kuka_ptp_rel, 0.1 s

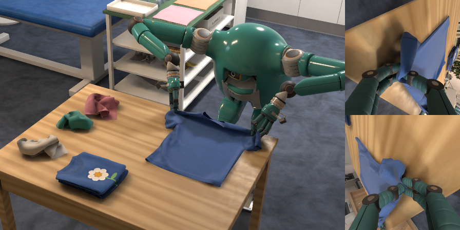R joints 112 98 -79 141 -120 46 53, 502 -172 808, 57 38 -73, -61 -40 -68, 0, tips 0 -3 141, 12 7 145, -12 9 145. L joints 111 102 -79 141 -118 44 50, 503 196 808, 58 -36 -73, 62 -39 68, 0, tips 0 4 141, 12 -7 144, -12 -8 145. Torso joints 275. Base. Camera 2141 620 1978, -75 -37 -55, -46 89 2

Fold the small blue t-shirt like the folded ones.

R: PTP_REL {A1 0.03, A2 0.08, A3 -0.05, A4 -0.14, A5 0.46, A6 -0.01, A7 -0.41}
L: PTP_REL {A1 -0.13, A2 0.16, A3 -0.05, A4 0.05, A5 -0.09, A6 -0.16, A7 -0.05}
